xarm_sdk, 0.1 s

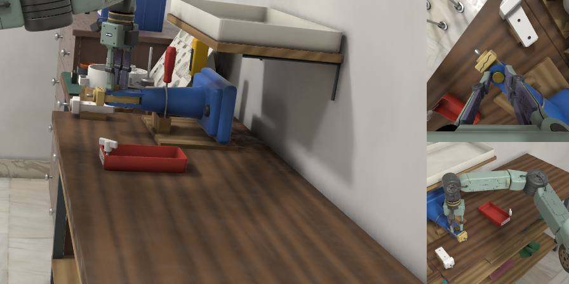R 717 240 126, 0 0 -100, 60 80 0, 27. Camera 687 -1440 471, 17 95 -27, 98 -14 13
arm.set_servo_cartesian([717.0, 240.0, 125.5, -180.0, 0.2, 142.8])
arm.set_gripper_position(189)

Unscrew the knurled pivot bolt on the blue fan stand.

arm.set_servo_cartesian([716.9, 240.0, 125.6, -180.0, 0.1, 142.9])
arm.set_gripper_position(0)
